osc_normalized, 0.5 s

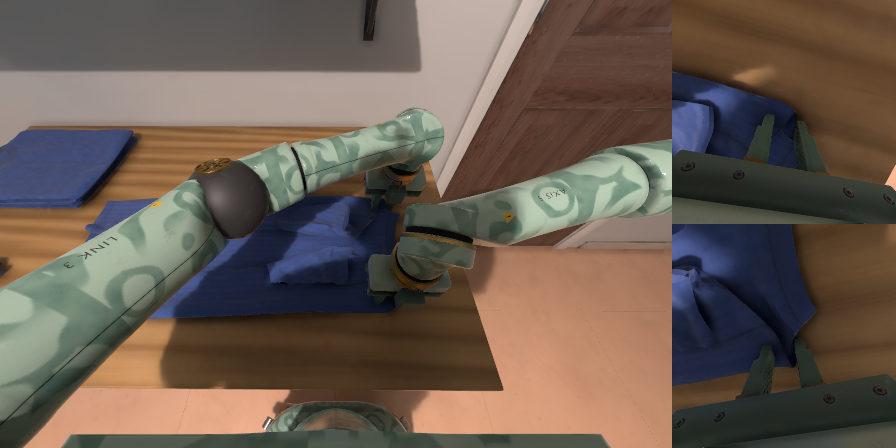R 357 -96 775, 1 8 -100, 1 -100 -8, 27. L 575 -108 776, 15 8 -99, 1 -100 -8, 25. Base. Head 0 54. Camera 208 0 1211, 58 0 -81, 0 -100 0

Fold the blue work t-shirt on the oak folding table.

[0.000, 0.040, -0.003, -0.004, 0.006, 0.000, 0.83, -0.002, 0.039, -0.004, 0.004, 0.003, -0.001, 0.84, 0.000, 0.000, 0.000, 0.000, 0.000]
